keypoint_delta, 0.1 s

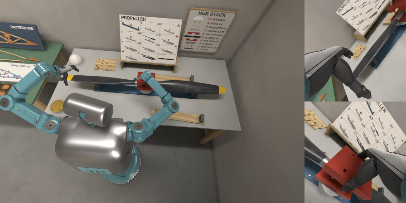R -12 982 749, 2 100 8, 6 -8 100, 96, tips 15 -6 124, 21 111 121, 4 109 124. L -552 867 653, 0 100 0, -32 0 -95, 96, tips 15 22 118, 21 -115 118, 4 -116 120. Base. Camera 1199, 4 88 47, 100 -4 0

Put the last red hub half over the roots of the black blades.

R498507499501499510499500491t500532502i499478505m500484502 L500500499t500500500i500500501 B500500500
